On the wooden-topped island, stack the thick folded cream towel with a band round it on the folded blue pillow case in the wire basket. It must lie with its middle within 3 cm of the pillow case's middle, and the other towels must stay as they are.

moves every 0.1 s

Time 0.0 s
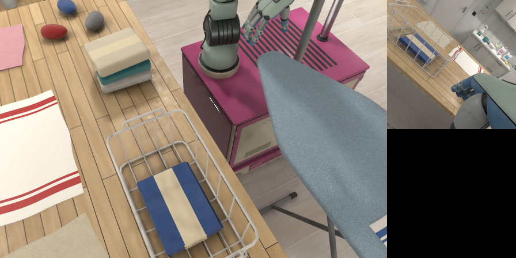C556 R547626406500600501410500456081t513490603i518589604m503590605r489590602l476588586e531588517

R501499501m500499500r500499500
R493501504499502499500
R481503508498506496500t500501500i500499500
R468504514498510494500t500504501i500498501m500499500r500499500l500499501
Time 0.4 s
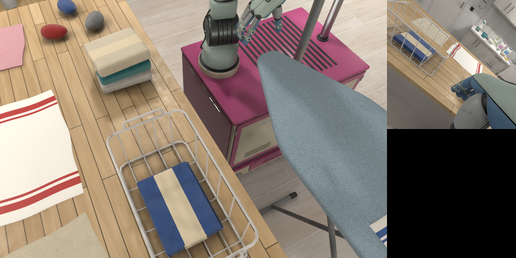C556 R542627408504600499408503461081t513490603i518588605m503589605r489589602l476588586e531588520

R458506518497513492500t500511503i500494502m500497501
R453507520496514491500t500509502i500496501m500497500
R451507520496514491500t500500501i500499500m500499500
R450507520496515491500t500499500m500501500r500498500l500498501
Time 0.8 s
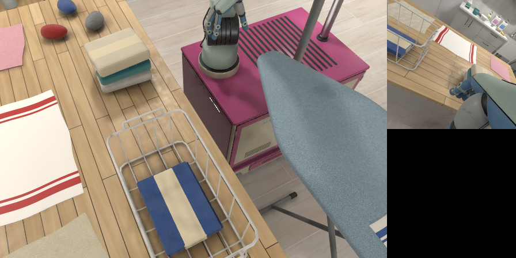C556 R521631416516598491403514480075t513497605i518582606m503586605r490588602l476587586e529589531

R451508521496515491500t500496499i500504499m500500499r500499500l500501500
R451508521497515491500t500501500m500499500r500497500l500498501e498503518
R451507521497515491500t500513502i500497501m500496500r500496500l500497502e497503514
R451507521496515491500t500501500i500500499m500499500
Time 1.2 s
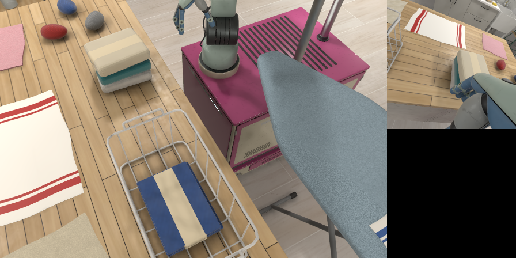C556 R500634425527594481404528502070t513501606i518583606m503585605r490584602l476583588e529591539

R451508521496515491500t500511501i500495501m500496500r500497500l500499501
R452508520497515491500t500495498i500502499
R451508521496515491500i500502498m500497500r500498500l500499501
R451508521496515491500t500494498i500504498m500498500
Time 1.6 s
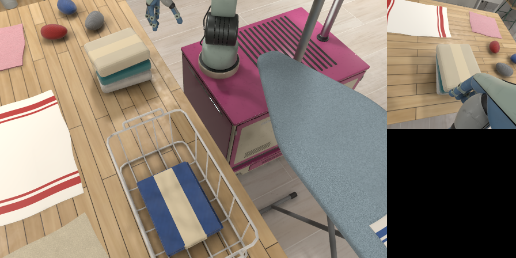C556 R479638434534588469411542520068t513499605i517579607m503581605r490581602l476582589e530591541

R451508521496515491500t500499499i500504498m500498500r500498500l500499500e497499494
R451508520497515491500t500501500i500504498m500498500r500498500l500499501e495498490
R452507521497515491500t500502500i500504498m500498500r500498500l500498501
R452508521496515491500t500506501i500505499r500498500
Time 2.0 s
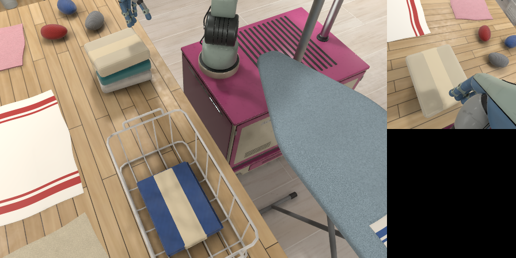C556 R457641442538581456425555537066t513500604i517579607m503579605r490579602l476580590e529590537

R451508521496515491500t501518500i500499500m500496500
R452508520496515491500t500501500i501499498m500497500r500498500l500498501
R453509520496515491500t500502500i501500500m500498500
R459515518497515491500t500508499i500497500m500494500r500497500l500498501
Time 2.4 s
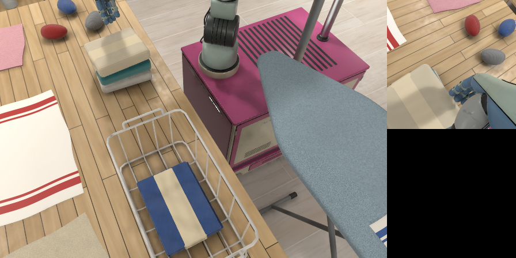C556 R436645451537573442443567548059t513507605i518580606m503576605r490577602l476578591e525588525

R467524513497515491500t500498500i500499499m500498500r500497500l501498501
R480528506497512493500t500497500i500495499
R492526501498508495500t500493500i500497499m500501500
R499518499499505497500
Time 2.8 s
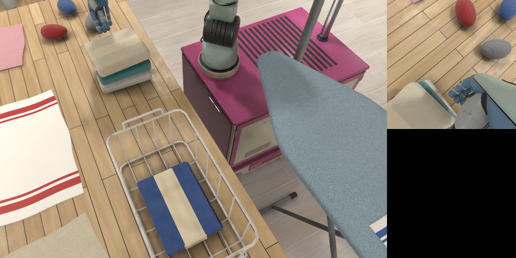C556 R429656453535567434459574553055t513506605i518575606m503574605r490575602l477576591e521588512

hold
Ri500499500
R502499500
hold
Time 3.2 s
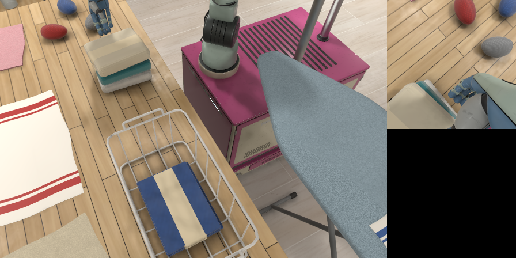C556 R429657453534567434459574553056t513506605i518574606m504574605r490575602l477576591e521588512

R502505497
R503513494m500499500r500499500
R505514491t500502500i500499500l500499500
R507509489t500510500i500495500m500497500r500495500l500498501
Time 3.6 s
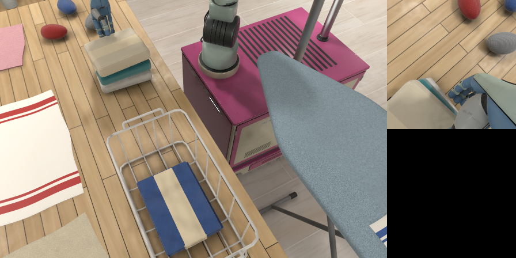C556 R430662450534567434459574554054t513506605i518573606m504573605r490574602l477575591e520588510

R506506491t500504500i500496500m500496500l500496500
R504504495t500504500m500498500r500494500l500494500
R502502497t500513498i500492499m500494499l500494500
R502500497t500502500i500499500m500499500r500495500l500495500
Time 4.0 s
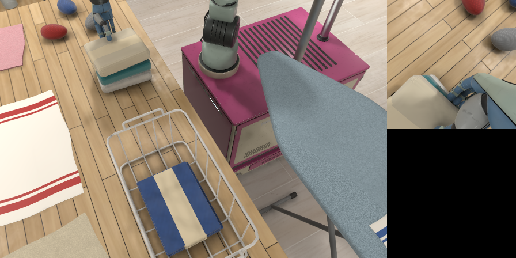C556 R431664447534567434459574554039t513515604i518566605m504568605r490568602l477569592e520588510

R503498497t500512498i500494499m500496499r500495500l500496500
R503498497t500498500i500496500m500497500
R503497497m500495500r500496500l500496500
R503497497i500495500r500495500l500496500
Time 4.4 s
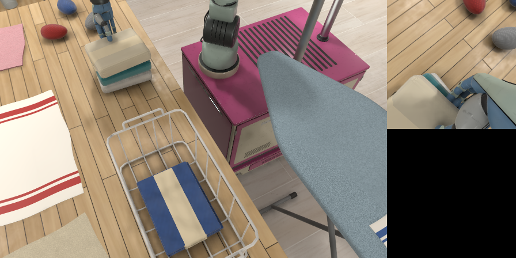C556 R432663446534567434459574554039t513513604i518564605m504565605r490563602l477564592e521588510

R502497498i500495500m500496500r500495500l500495500
R502496498i500495500m500495500
R502492498t500501500i500495500
R501485499t500503500i500498500m500498500r500497500l500498500
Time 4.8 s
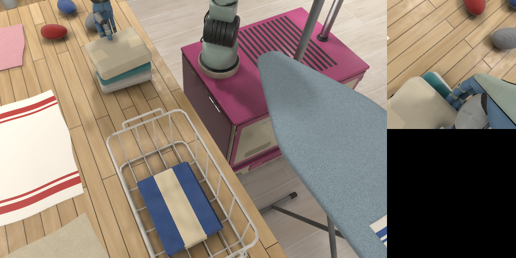C556 R432661445534567434459574554037t513511604i518560605m504561605r490559602l477560592e521588510

R501479501t501518497i500492498m500497499r500497500l500497500
R501474501499500500500t502531492i499486496m500493498r500497500
R502467501t503535487i499482494m500490497r500497500l500497500
R501460500499500499500t503525489i500485495m500490497r500495500l500496500
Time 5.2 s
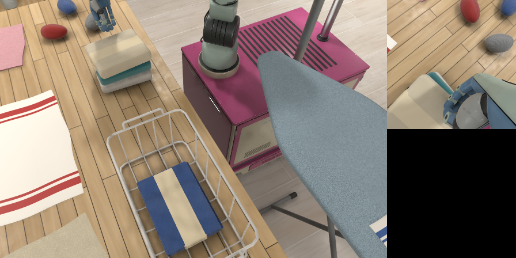C556 R433649445534566433459574553000t514541597i517547602m504553603r490555602l477557592e522588513

R501462500t498483506i501510503m500503502r500503500l500503500
R501478500
hold
hold
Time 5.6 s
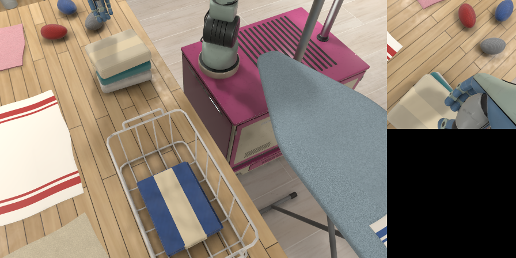C556 R432641445535566433460575553022t512523604i518557605m504557605r490558602l477560592e522588513

R503500497504500502500m500501500
R505500494508501505500t501496500i500504500m500504500r500503500l500503500
R508501490512501507500t501494500i500506500m500506500r500506500l500506500
R509502489515501508500t500496500i500504500m500504500r500503500l500503500
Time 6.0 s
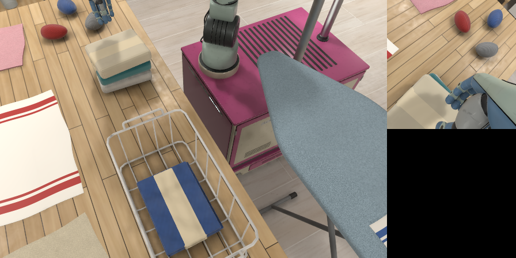C556 R434642443529577442455564563031t513518604i518561605m504562605r490562602l477564592e522588513

R509503487517501509500t500492500i500507500m500507500r500507500l500507500
R509503487516501509500t500496500i500504500m500504500r500503500l500503500
R509503487516501509500t500492500i500508500m500508500r500508500l500507500
R510503487517501508500t500497500i500503500m500503500r500503500l500503500
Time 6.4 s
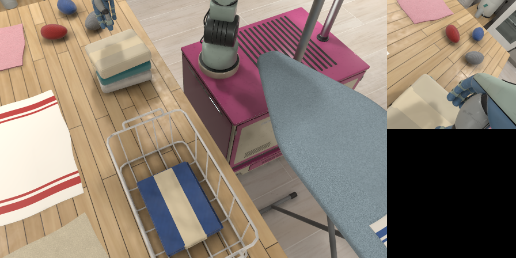C556 R437644438517591463449540576045t513511604i518568605m503568605r490569602l477570592e522588509

R510503487517501508500t500491500i500508500m500508500r500508500l501506500
R510503486516501509500t500497500i500503500m500502500r500503500l500503500
R509503487516501509500t500491500i500509500m500509500r500509500l501505499
R509504487517501509500t500497500i500503500m500503500r500503500l500503499
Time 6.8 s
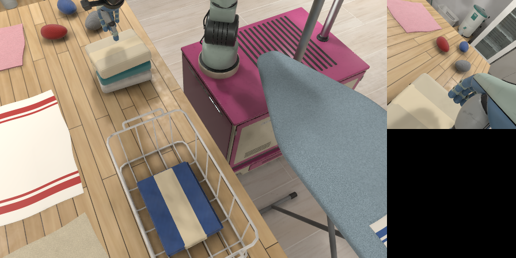C556 R441646433504599487447513584059t512504604i518575605m503575606r490576603l477576591e522589501

R509504487517500509500t500491500i500509500m500509500r500509500l500508497
R509504487516500508500t500497500i500503500m500503500r500503499l499504498
R510505487516501508500t500491500i500508500m500509500r500509499l500507497
R510506487516501509500t500496500i500503500m500504500r500503500l500504498
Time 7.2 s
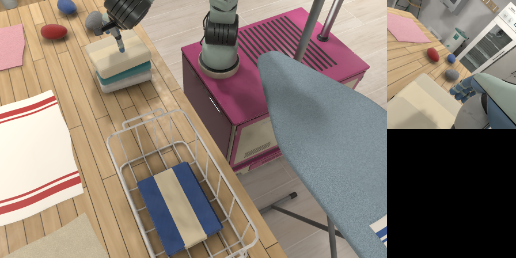C556 R444648428491599511447486584075t512496605i518583605m503583606r490583602l477583589e522591490

R508511489516501509500t500492499i500506500m500509500r500508500l500507497
R507518490514501507500i500505499
R504525495508501504500r500505500e504506478
R500528502503500502500
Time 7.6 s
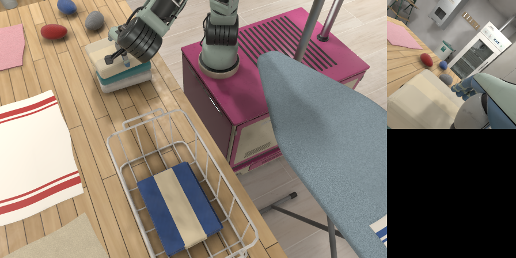C556 R446657425483595528450468581081t512490603i518589604m503590606r490590602l477586587e523593479

R495518510
R492506516
R491498517
R492494516
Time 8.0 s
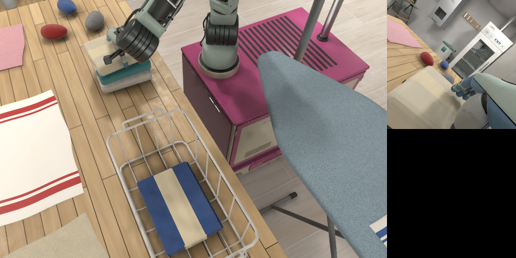C556 R442660431483595528450467580081t512489603i518589604m503590606r490590602l477586587e523593481

R497484507
R501475501499500499500t501503501i500498501m500498500r500498500l499500500
R498476504494500497500
R493482513488500494500t500504501i500497501m500496500r500496500l500499501
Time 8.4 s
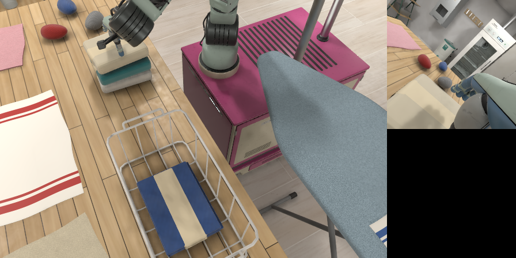C556 R441651433486597522449474582081t513491604i518587605m503588606r490588602l476585587e522592485

R490490519485499492500t500507502i499497501m500499500
R488496521483499491500t500504500m500498499l500499501
R488499521483499491500t500507501m500499500r500497500
R488499522483499492500t500516502i500494502m500496501r500496500l500498501
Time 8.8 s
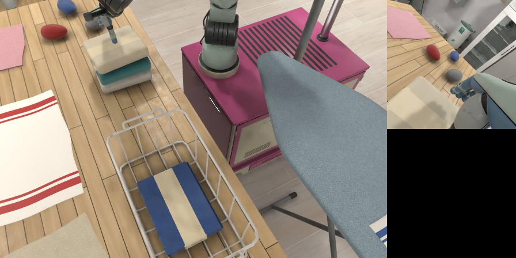C556 R436650441499600497447502584074t513499605i517585606m503586605r490585602l477583588e522589498

R488498521484499492500t500500499i500498500m500495500r500496500l500498501
R488498521484499492500t500499499r500496500l500497501
R488499521483499491500i500500498m500496499r500497500l500498501
R488501520483499491500t500500499i500498499m500496500r500496500l500498501
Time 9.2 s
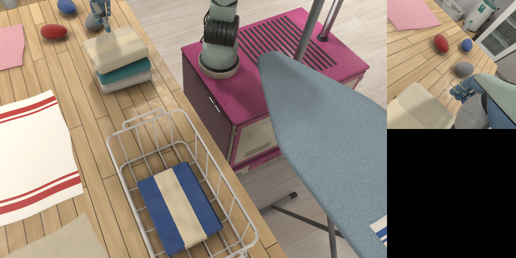C556 R430650449512595473448530580067t513500605i517581605m503580605r490580602l477579590e522588508

R490503518484499491500i500497500
R492505515484499492500t500504500r500496500l500498501
R494507511484499492500t500516500i500491501m500495500
R496509508483499492500t500502500i500496500m500497500r500497500l500498501
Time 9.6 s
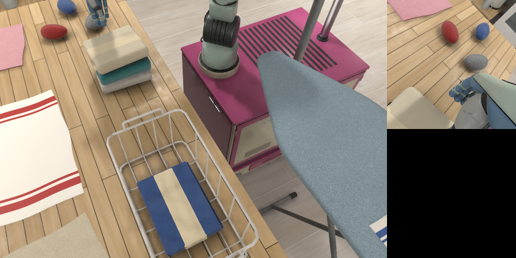C556 R427653454525583451452555569053t513509605i517575606m503575605r490576602l477577591e522588512

R498512505484499492500
R499513504485499492500t500496500i500503500
R499510502488500493500i500502500
R500507501491500495500t499500500i500499500m500499500l500499500
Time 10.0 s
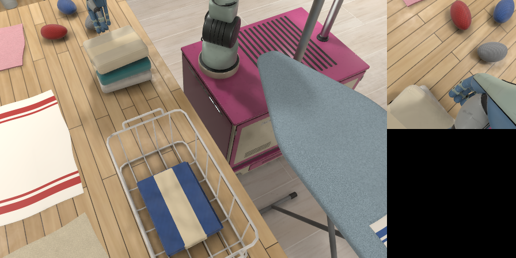C556 R427658455533569435459572555057t513506605i517576606m503575605r490575602l477576591e520588511

R501503501t500499500
hold
Rt500499500
Rl500499501
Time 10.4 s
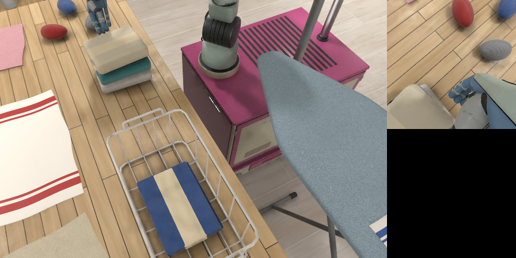C556 R427658455534567434459574554056t513505605i517574606m503574605r490575602l477575591e520588511

hold
Rl500499500
Rl500501500
R502498500
Rl500501500
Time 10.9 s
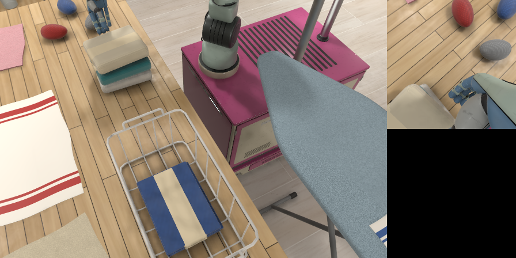C556 R427658455534567434459574554056t513505605i517574606m503574605r490575602l476576591e520588511

hold
hold
R504507496
R507514492500499500500t500501500i500498500m500499500r500499500l500499500
R509513490t500506500i500499500m500498500
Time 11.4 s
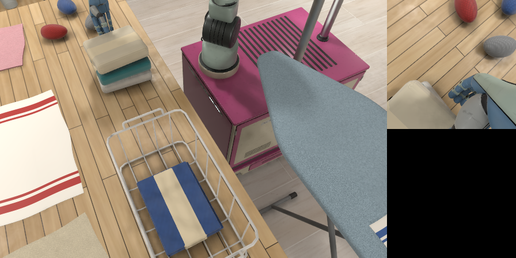C556 R429662453535567434459574553055t513506605i517573606m504573605r490574602l477575592e520588510

R508507490t500503500m500497500r500497500l500497500
R505504493t500503500i500497500m500496500r500496500l500497500
R503503497t500504500m500495500r500495500l500495500
R502501498m500495500r500495500l500496500
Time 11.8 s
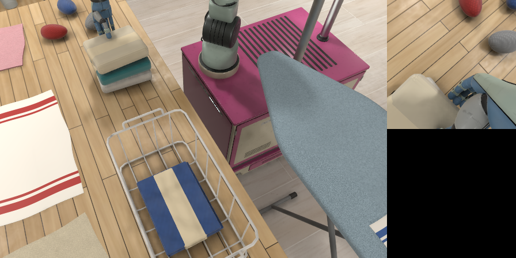C556 R430664450535567434459574553047t513510605i517571606m504569605r490570602l477570592e520588510

R502499497t500504500i500497500m500495500r500495500l500495500
R503498497t500504500i500497500m500495500r500495500l500496500
R503498497t500504500i500493500m500495500r500495500l500495500
R503497497t500504500i501495500m500494500r500495500l500496500
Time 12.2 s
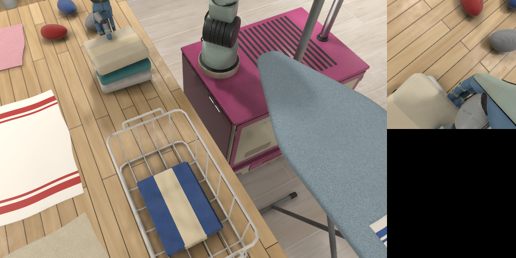C556 R431664449535567434459574553041t513512605i517566606m503565606r490563602l477564592e521588510

R502496498t500505500i501495500r500495500l500495500
R502496498i500494500m500494500r500495500
R502495498i500493499m500494499
R501490499t500506499
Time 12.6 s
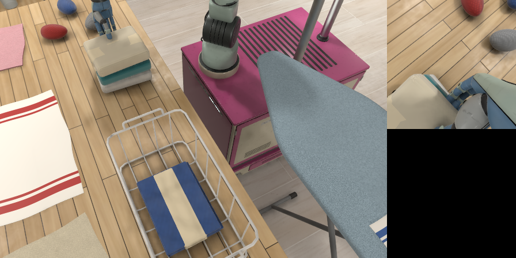C556 R431662448535567434459574553037t513512605i518561606m503561606r490559602l477560592e521588511

R501483500t500510499i500494499r500495500l500496500
R501476501t501524494i500488497m500493497
R501470501499500500500t503536488i499482495m500490497
R501462501498500499500t503537486i499481494m500489496r500496499l500497500
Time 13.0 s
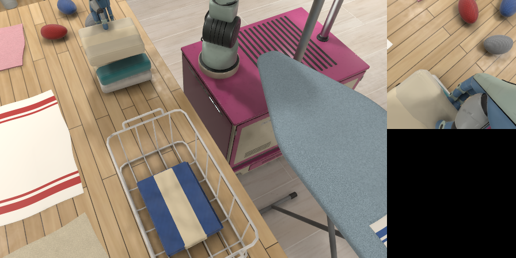C556 R431651448535566434459574553021t514523603i517556604m503557605r490557603l476556592e522588513

R501458500m500490497r500494499l500496500
R502463500t501522492i500486496r500493499l500495500
R502473500t500515496i501489498m500493499r500493500l501496500
R501485501499500499500t499510497i501492498m500495499l501497500
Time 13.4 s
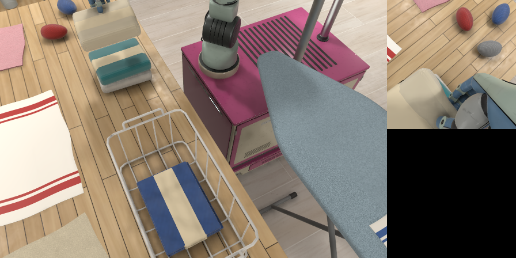C556 R431637448535565433460575552018t515524604i517554605m503554605r489552603l477551592e522588514

Rt498509498i500492499m500496500r500494499l500497500
Rt498508498i500493499l500497500
Rt498508498i500495499
Rt498508498i500495499r501495499
Rt498508498l500499500
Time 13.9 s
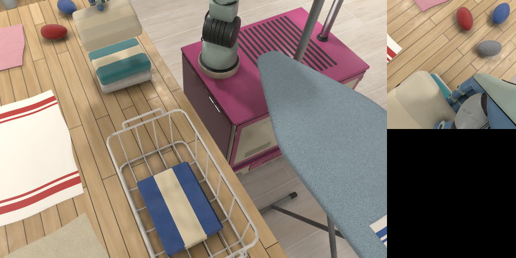C556 R431637448536565433460576552024t514517605i517554606m503553606r489550603l477548592e522588513

R502499498t498508499i500496500m501498500
R506498488i500496499
R512496475
R517494463499499501500t499510499m500498499
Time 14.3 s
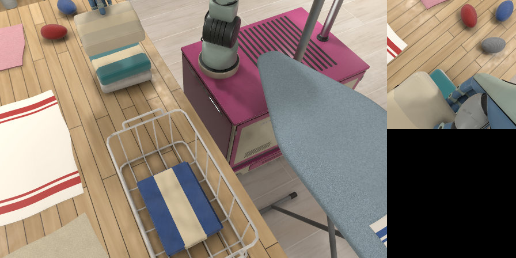C556 R435636441535565433460576552027t514514606i517554606m504553606r489549603l477547592e522588512

R521494455
R523494451499499500500
R523493452498499500500
R523493451
